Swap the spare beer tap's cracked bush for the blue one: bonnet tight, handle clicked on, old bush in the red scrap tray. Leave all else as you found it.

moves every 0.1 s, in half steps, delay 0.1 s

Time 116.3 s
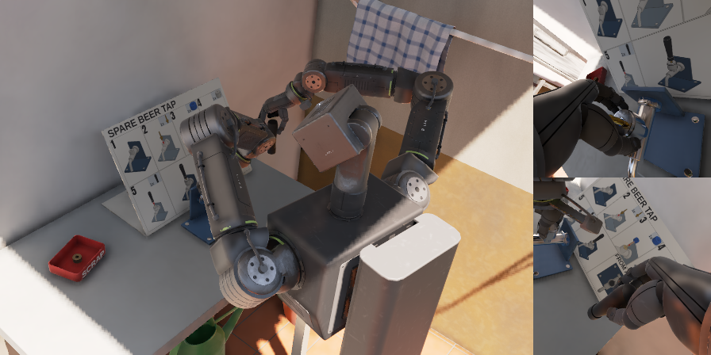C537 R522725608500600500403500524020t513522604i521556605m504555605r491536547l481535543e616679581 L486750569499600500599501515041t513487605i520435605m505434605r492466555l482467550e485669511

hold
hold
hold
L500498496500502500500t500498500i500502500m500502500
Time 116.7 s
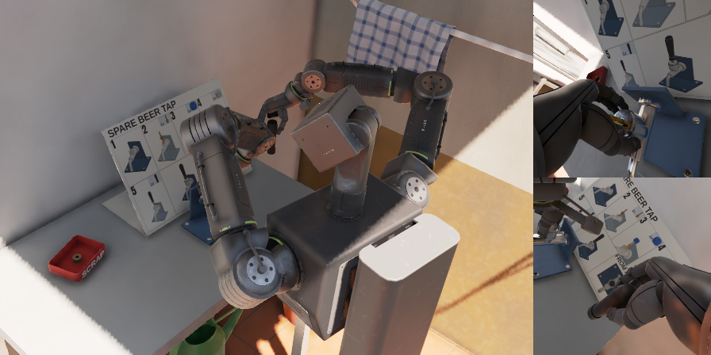C537 R522725608500600500403500524020t513522604i521556605m504555605r491536547l481535543e616679581 L486751569499600500599501516041t513487605i520435605m505434605r492466555l482467550e485669512

L498498496500506500500t500495500i500505500m500505500
Lt500495500
L499498498500510500500t499500500i500505500m500505500e487506497
L501500497500530500500t500501500i499500500m500505500e469508491
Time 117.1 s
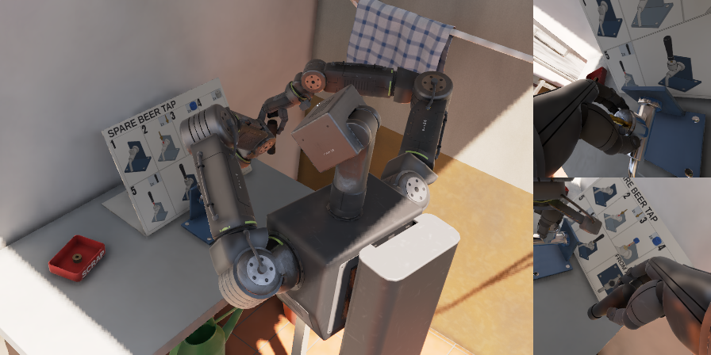C537 R522725608500600500403500524020t513522604i521556605m504555605r491536547l481535543e616679581 L486751569499600500599501514035t513486605i520438605m505438605r492466555l482467550e484668511

L500500496499554498500t500495499i499502499m500502499e438512480
L501500497499588498500t501486498i499505499m500504498r500500498l500500498e410516464
L499498498500614500500t501479495i499509498m500507497
L501498497500634500500t500479495i499509498m500508497r500500497l501500498e398506435
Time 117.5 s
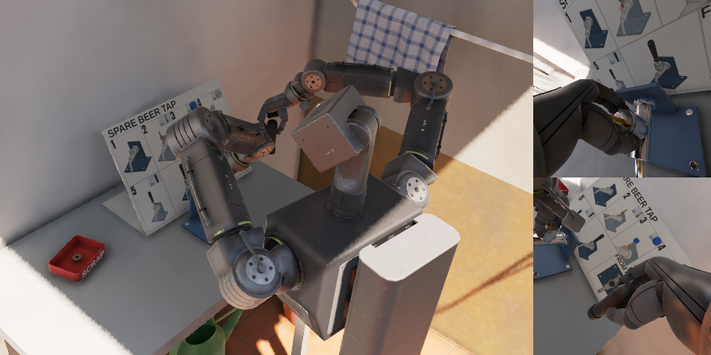C537 R522725608500600500403500524020t513522604i521556605m504555605r491536547l481535543e616679581 L486751569500600499598500479033t514485605i520439605m505439605r492466554l482467549e472670506

L501498497500640500500i499510498m500509498l501499498e382532425
L501498497500642500500r500500498
L499498498501642497500m500509497r500500498l500500498
L500498496501638497500r500500498l500500498
